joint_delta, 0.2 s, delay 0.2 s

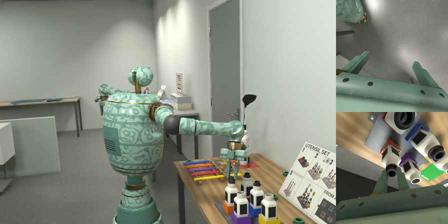R joints 96 127 -97 95 -140 112 -88, 67 -706 975, -26 -10 -96, 34 -94 0, 22. L joints 99 30 75 91 41 130 11, 196 677 1096, 0 0 -100, 0 100 0, 110. Torso joints 338. Base. Camera -990 -1540 1502, 63 76 -16, 76 -65 -5

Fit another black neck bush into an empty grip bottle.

R582559492445598442414478 L498500501500501500501500 T501 B500500500
